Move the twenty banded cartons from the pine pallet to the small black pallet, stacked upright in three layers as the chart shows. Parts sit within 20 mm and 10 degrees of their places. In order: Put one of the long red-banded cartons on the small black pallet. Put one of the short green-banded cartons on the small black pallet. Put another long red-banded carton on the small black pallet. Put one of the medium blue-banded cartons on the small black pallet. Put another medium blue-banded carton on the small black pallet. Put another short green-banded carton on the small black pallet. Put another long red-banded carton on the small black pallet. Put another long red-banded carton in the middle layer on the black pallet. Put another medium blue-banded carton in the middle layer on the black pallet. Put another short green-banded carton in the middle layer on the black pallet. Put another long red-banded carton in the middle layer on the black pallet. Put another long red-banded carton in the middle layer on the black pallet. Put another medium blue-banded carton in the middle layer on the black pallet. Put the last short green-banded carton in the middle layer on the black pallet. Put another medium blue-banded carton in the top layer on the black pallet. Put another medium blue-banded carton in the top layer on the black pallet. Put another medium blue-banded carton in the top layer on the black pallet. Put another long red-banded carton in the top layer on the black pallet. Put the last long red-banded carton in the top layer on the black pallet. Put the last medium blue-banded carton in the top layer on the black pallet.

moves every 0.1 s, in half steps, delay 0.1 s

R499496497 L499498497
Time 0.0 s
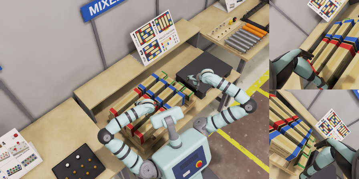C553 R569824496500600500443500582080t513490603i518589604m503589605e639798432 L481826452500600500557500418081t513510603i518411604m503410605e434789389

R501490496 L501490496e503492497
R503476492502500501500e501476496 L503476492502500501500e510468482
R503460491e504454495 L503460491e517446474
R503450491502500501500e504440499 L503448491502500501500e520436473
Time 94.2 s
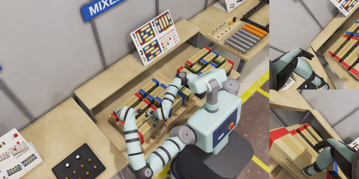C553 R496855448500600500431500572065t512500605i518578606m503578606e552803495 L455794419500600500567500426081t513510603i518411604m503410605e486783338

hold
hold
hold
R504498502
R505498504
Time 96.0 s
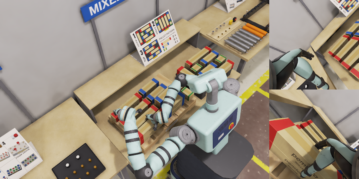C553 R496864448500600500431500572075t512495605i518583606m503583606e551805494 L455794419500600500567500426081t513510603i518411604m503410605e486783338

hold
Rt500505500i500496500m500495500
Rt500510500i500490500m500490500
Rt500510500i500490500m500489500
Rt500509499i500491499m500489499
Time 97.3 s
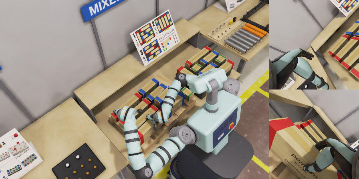C553 R496864448501600500431500572051t513508605i517572606m503572605e551804494 L455794419500600500567500426081t513510603i518411604m503410605e486783338

R502444501t503542486e499446497
R504412500e504436502
R506400505500498500500
R511404514500496500500
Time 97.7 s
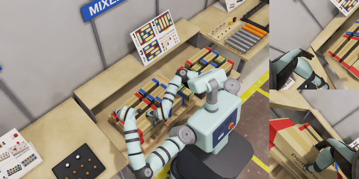C553 R496848449500600500430500572051t513508605i517572606m503572605e552790495 L455794419500600500567500426081t513510603i518411604m503410605e486783337

R524420536500492500500
R539440566500484500500
R551456587500478500500e556502603
R558468595501474498500
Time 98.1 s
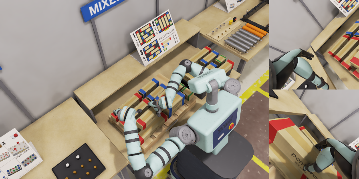C553 R504835461500600500422500563051t513508605i517572606m503572605e562784511 L455794419500600500567500426081t513510603i518411604m503410605e486783338

R560476596501470498500
R562478593501470498500
R564482592501468498500
R566484593501464498500e616558581
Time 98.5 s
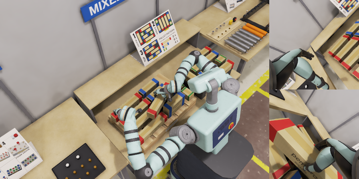C553 R517831482500600500410500543051t513508605i517572606m503572605e583791532 L455794419500600500567500426081t513510603i518411604m503410605e486783337

R565486594502464501500
R566490593500464500500t502542486m501483496
R568494589501462498500e625560535
R567494586501462498500
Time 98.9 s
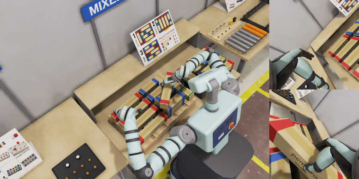C553 R532829502500600500401500516051t513508605i517572606m503572605e611804544 L455794419500600500567500426081t513510603i518411604m503410605e486783337

R567496586501462498500
R570498585500462500500
R571502586500462500500e603524490
R573504587503464499500
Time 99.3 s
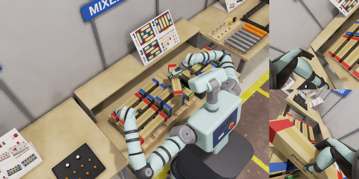C553 R547830520500600500401500486051t512508605i517572606m503572605e637810543 L455794419500600500567500426081t513510603i518411604m503410605e486783337

R574506585501464498500
R575508584501464498500
R576510582501466498500
R577512580501466498500e538510485
